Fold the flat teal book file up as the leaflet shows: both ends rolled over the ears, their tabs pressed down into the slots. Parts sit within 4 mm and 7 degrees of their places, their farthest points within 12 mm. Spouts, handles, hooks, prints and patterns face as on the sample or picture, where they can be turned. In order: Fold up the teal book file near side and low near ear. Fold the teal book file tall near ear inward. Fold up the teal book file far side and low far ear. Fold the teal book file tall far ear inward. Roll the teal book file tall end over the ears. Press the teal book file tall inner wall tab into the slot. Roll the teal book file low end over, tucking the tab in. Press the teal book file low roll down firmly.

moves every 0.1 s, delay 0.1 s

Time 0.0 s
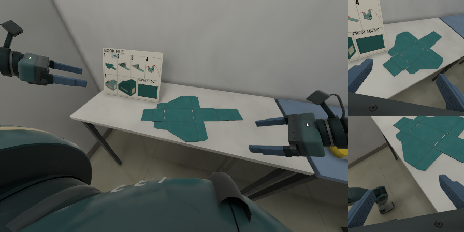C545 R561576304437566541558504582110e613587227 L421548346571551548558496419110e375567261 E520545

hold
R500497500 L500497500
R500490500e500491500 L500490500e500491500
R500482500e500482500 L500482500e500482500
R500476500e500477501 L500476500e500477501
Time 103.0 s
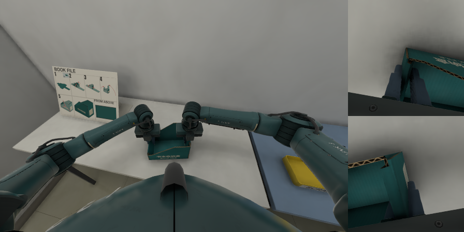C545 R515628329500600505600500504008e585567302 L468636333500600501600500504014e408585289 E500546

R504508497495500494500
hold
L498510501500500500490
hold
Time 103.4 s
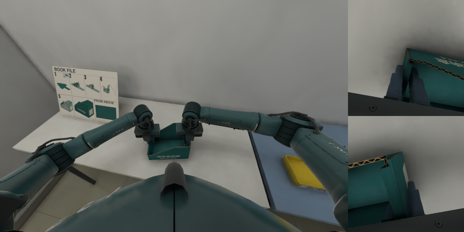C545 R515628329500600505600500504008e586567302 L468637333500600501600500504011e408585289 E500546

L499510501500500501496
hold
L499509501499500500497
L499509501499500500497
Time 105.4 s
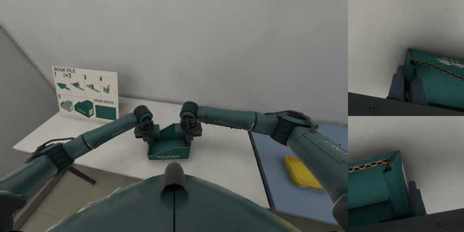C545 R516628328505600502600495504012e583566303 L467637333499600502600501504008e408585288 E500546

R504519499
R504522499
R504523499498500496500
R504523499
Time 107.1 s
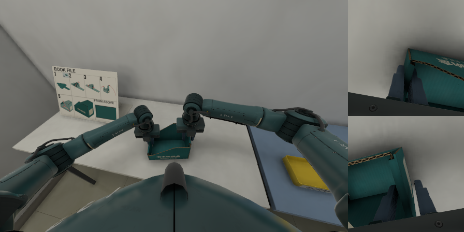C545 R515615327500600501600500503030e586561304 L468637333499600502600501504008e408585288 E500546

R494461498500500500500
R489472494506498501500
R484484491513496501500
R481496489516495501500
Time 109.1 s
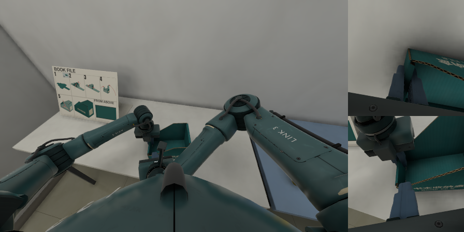C545 R479615306477565572597510522000e548557311 L468637333499600502600501504008e408585288 E500546

hold
hold
R500501502
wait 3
R498502504e496496500 L499507500498500502500
R495504508500501500500e493492501 L498505500498500506504
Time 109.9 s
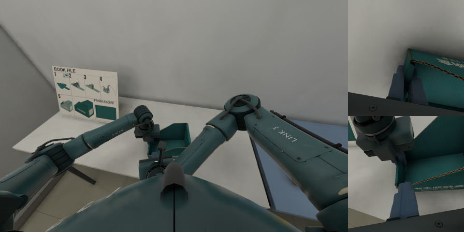C545 R479616306477565572597510522000e547556311 L468637333499600502600501504008e408585288 E500546

R490506513501501500500e488489501 L498505500498500509500
R487508517e485488500 L498504500498499510500
R484510520502500501500e488492500 L499502499499500507500
R484510521502501501500 L499501499499500505500
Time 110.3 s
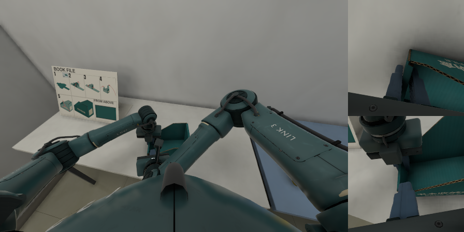C545 R475618312478564573597510521000e542552311 L467638333488599500599512504013e412584291 E500546

R487510519
R489510517501500500500
R493510514
R496509510 L500501500
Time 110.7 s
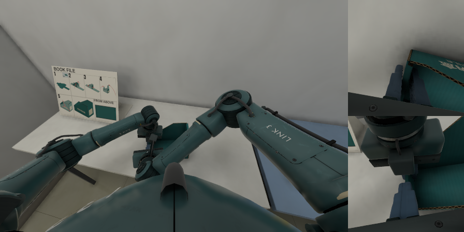C545 R469623320479563575598510520000e540554310 L467638333486599500599514504013e413584291 E500546

R499510506
R500511504
R500512501
R501515499
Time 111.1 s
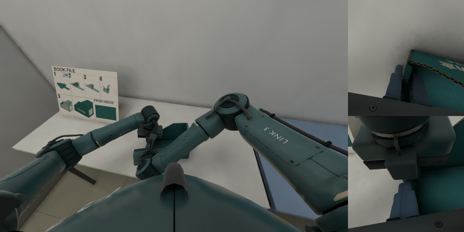C545 R469626323478561576597510520000e540556310 L467638333486599500599514504013e413584291 E500546

R502518498
R502520497
hold
hold
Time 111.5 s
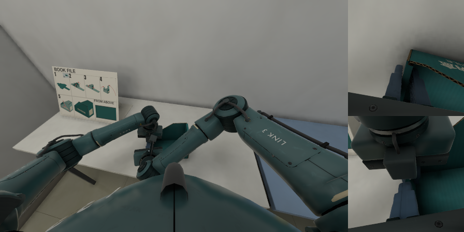C545 R468626323478559578597510520000e539557310 L467638333486599500599514504014e412584292 E500546

hold
R501519497 L500501500500500499508
R501520497 L500500500500500497500
L500498502501500494500
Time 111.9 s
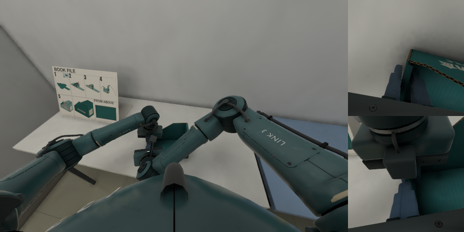C545 R468626323478558578597510520000e539557310 L467638333487599500599513504022e412584291 E500546

R501520497 L500495504500500491500
L499488504500500491500
L499479505500500493500
L499473512
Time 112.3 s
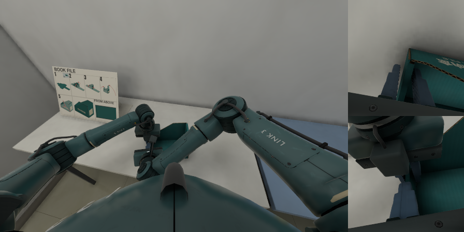C545 R468626323478558578597510520000e539557310 L467634334498600500600502504022e407583290 E500546

L499474520
L499484530e513491514
L500497534
L501509529
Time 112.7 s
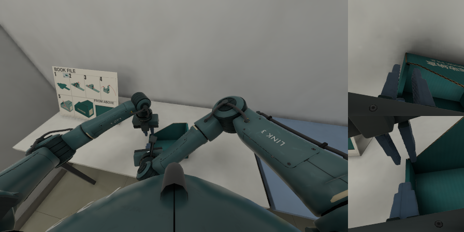C545 R468627323478558578597510520000e539558310 L467625343500600500600500504022e411579295 E500546

L502516519
L503517506
L502514496
L501509489
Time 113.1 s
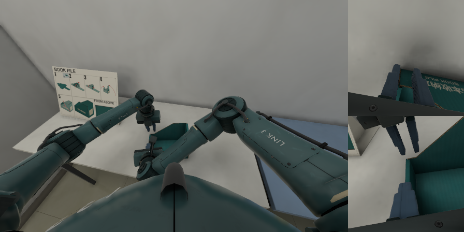C545 R468627323478558578597510520000e539558309 L468631348500600500600500504022e415580296 E500546

L500505487
L500502490
L500502494
L500502495
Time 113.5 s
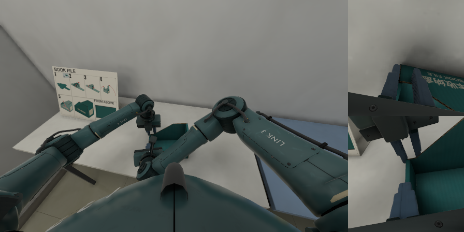C545 R468627323478558578597510520000e539558309 L468632344500600502600500504022e413582294 E500546

R502520498 L500502495
hold
hold
R502516498 L501501499
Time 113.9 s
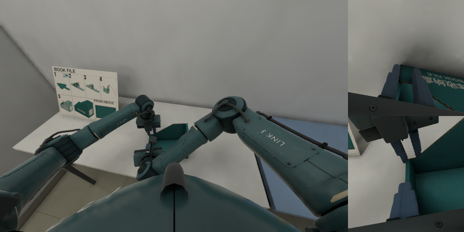C545 R468627323478558578597510520000e539558309 L468632344500600502600500504022e412582293 E500546

R502511497 L502498503
R501502496e501494502 L501492509499501500500
R501493495495500498500e501489503 L497485514501502499500
R501485489494499497500e503485504 L488476511505506498500
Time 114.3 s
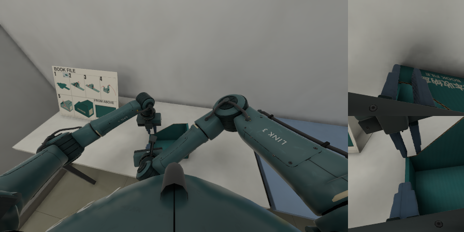C545 R469625321478562575597509520000e539555309 L469628347500600501600500503022e414579295 E500546

R502481480491497496500e504483504 L480469503510510498500
R505485471488495493500 L477467495513512498500
R510489466486494492540 L480473488513512498516
R519492466486494491540 L485479483512512498500
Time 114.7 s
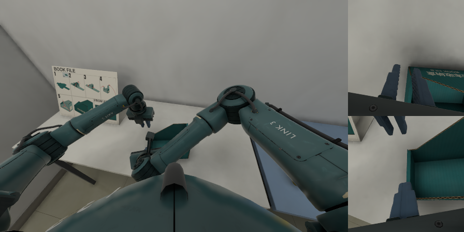C545 R471619310480575563597505525002e542549311 L460616346505598517599498487028e401575290 E500546

R526494468486494492540 L490484479512512497525
R524496476490496494540 L494488476512512497500
R518498484493497496535 L496490476512512498521
R510500492 L496491477512512498500
